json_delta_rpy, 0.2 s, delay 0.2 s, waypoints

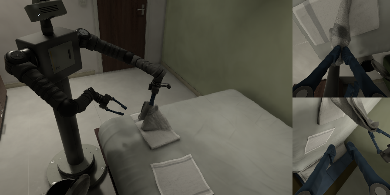R 464 118 823, 86 29 -41, -3 85 53, 30. L 600 280 841, -13 -6 -99, 42 -91 0, 3. Camera 1096 -800 1717, -37 73 -57, 88 47 4

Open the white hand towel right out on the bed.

{"right": {"position": {"x": 32.5, "y": 97.0, "z": -1.9}, "rotation": {"roll": -25.6, "pitch": -16.2, "yaw": 18.4}}, "left": {"position": {"x": -0.1, "y": 0.2, "z": 0.2}, "rotation": {"roll": 0.0, "pitch": 0.0, "yaw": 0.2}, "grip": 0.00}}
